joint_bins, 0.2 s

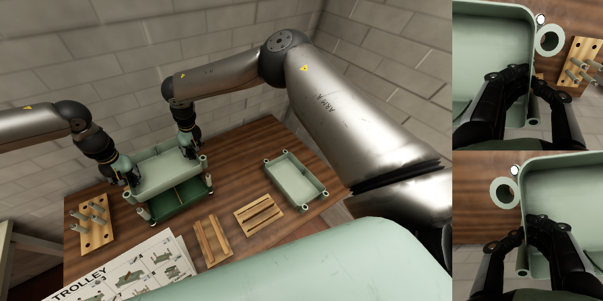R joints 101 2 -123 73 -61 19 58, 592 -13 251, 1 0 -100, -25 97 0, 0, tips 0 -8 144, 23 5 146, 0 5 146, -23 6 146. L joints 98 41 -114 102 -71 2 75, 525 234 251, 1 0 -100, -26 96 0, 0, tips 0 8 144, 23 -6 146, 0 -6 146, -23 -5 146. Torso joints 811. Base. Camera 131 -19 830, 59 -17 -79, -28 -96 0

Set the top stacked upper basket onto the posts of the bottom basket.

127 134 130 143 129 119 135 0 128 128 128 128 128 128 128 128 128 128 128 128 125 131 128 140 128 121 137 1 128 128 128 128 128 128 128 128 128 128 128 128 128 128 128 128
